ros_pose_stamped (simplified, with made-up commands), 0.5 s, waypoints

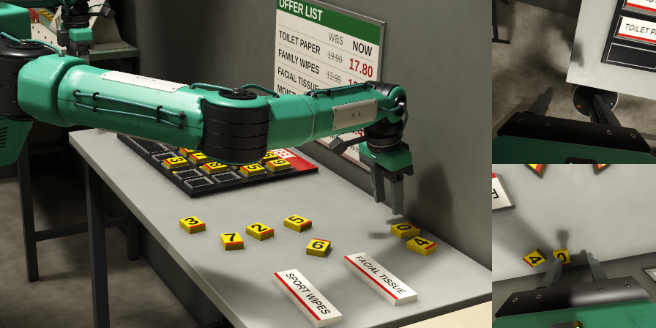R 606 -639 58, 18 -5 -98, 33 94 2, 50. L 489 220 152, -1 0 -100, -27 -96 1, 80. Base. Camera -607 -1459 695, 66 66 -37, 71 -70 2
right_pose: {position: {x: 0.6058, y: -0.6387, z: 0.0584}, orientation: {x: 0.166, y: 0.982, z: -0.008, w: 0.094}}
right_gripper: {position: 0.0498}
left_pose: {position: {x: 0.4892, y: 0.2197, z: 0.1524}, orientation: {x: 0.991, y: -0.134, z: -0.002, w: 0.003}}
left_gripper: {position: 0.0798}
base: {forward: 0.0000, left: 0.0000, turn_left: 0.000}

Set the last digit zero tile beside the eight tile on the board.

right_pose: {position: {x: 0.6124, y: -0.6763, z: 0.0460}, orientation: {x: 0.170, y: 0.980, z: -0.014, w: 0.105}}
left_pose: {position: {x: 0.4891, y: 0.2200, z: 0.1522}, orientation: {x: 0.991, y: -0.134, z: -0.002, w: 0.003}}
